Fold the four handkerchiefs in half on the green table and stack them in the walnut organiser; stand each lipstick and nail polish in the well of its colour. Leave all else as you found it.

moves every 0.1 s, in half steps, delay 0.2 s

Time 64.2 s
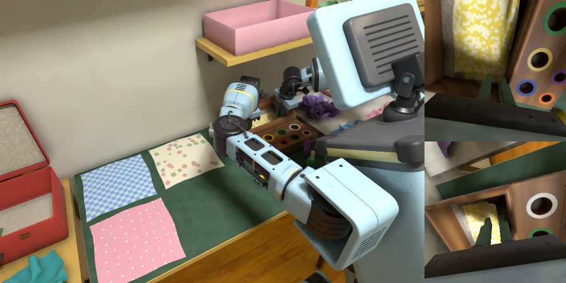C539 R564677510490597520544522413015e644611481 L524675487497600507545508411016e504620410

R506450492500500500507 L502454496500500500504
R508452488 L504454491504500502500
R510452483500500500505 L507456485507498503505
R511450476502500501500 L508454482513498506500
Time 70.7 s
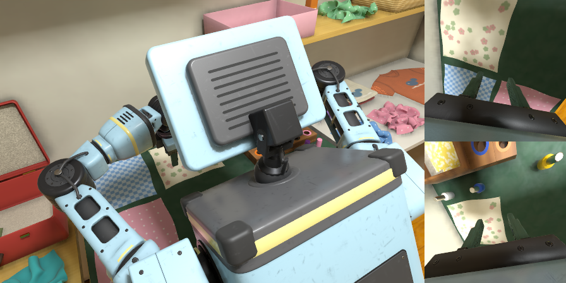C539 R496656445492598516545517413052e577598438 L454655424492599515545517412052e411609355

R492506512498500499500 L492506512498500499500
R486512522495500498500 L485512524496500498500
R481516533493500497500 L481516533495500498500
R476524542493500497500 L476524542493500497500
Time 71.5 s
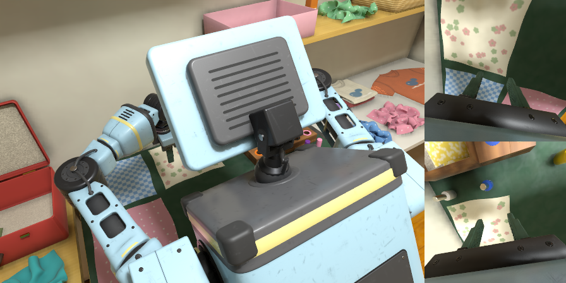C539 R488663457496600508546509412052e566605438 L447663436496600508545509411052e417614362

R478540538495500498500 L478542538495500498500
R480544535496500498500 L482546536496500498500
R481548531496500498500 L481546533496500498500
R485550528496500498500 L482550529495500498500
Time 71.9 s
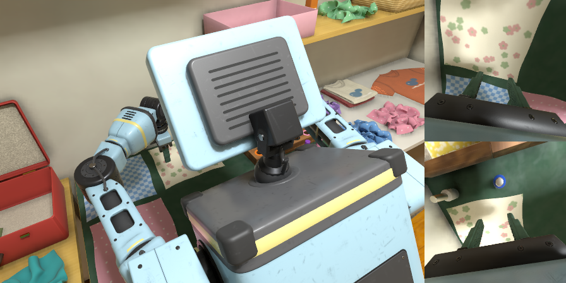C539 R484672466498600503546504411052e557612437 L442672445498600503546504411052e424619368

R486552526496500498500 L484554526496500498500
R488552521 L488552521498500499500
R491544516499500497500 L491544516498500499500
R495530511 L493530510
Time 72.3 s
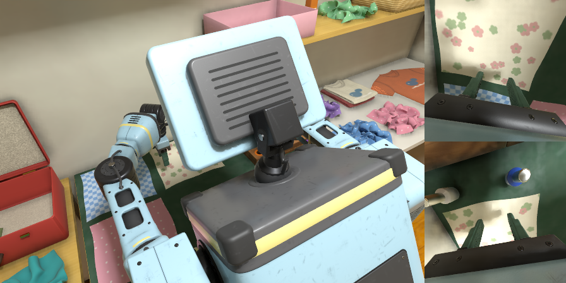C539 R481683471499600500546500411052e548621434 L439683450500600500546500411052e432626374

R496518505 L498518505
R499508502 L499508502500500500500
R500502500
L500500500
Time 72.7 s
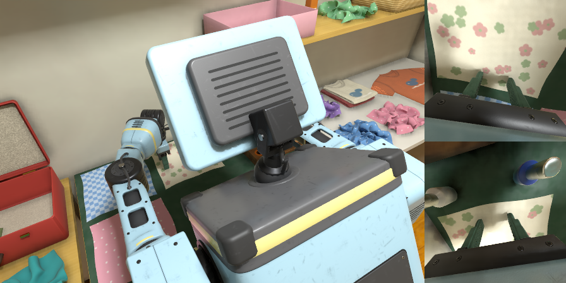C539 R480688473500600500546500411052e544624432 L438688452500600499545499411052e435628375

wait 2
R500504500 L500502500
R500508500 L500506500
R500510500 L500510500
R500508500 L500510500
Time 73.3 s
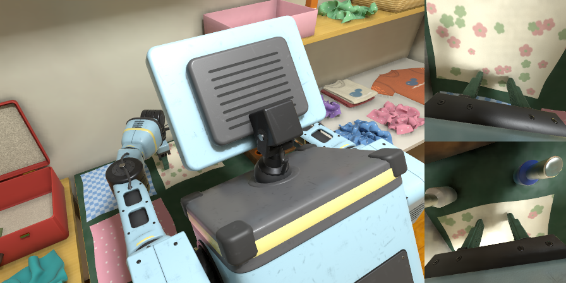C539 R480688473500600500546500411052e544624432 L438688452501600499545499411052e435629375

R500508500 L500508500
R500508500 L500508500
R500510500 L500508500
L500510500
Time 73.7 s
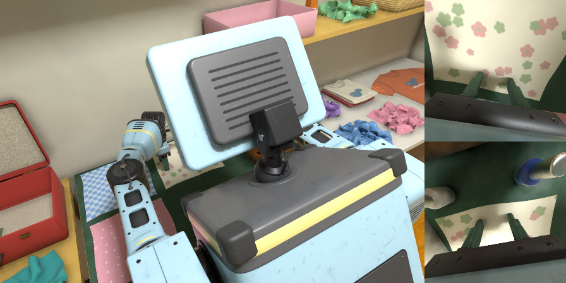C539 R480690473500600500546500411052e544625432 L438690452501600499545499411052e436629375

R500512500
L500512500
hold
R500510500 L500510500
hold
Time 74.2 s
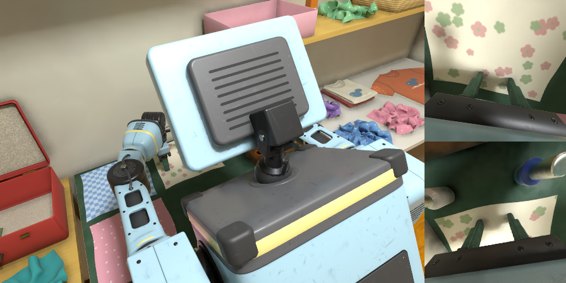C539 R480690473500600500546500411052e544625431 L438690452500600499545499411053e436630375

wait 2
R500506500 L500506500
R500504500 L499502502
R499504502 L498502504
R498502504497500501500 L497502507
hold
L498502504
